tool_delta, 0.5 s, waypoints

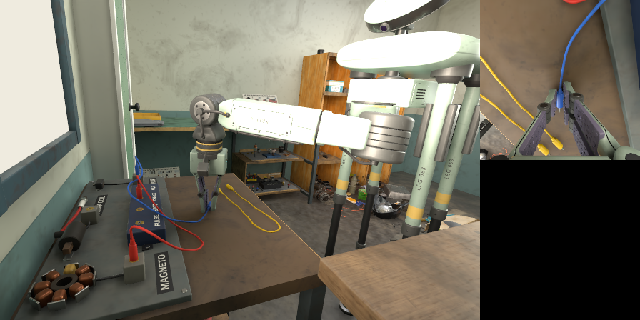R -67 292 598, 0 100 8, -100 -1 6, 10. Base. Camera 310, 1 27 96, 100 -5 0

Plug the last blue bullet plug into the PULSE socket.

R527530428497558516490 B500500500
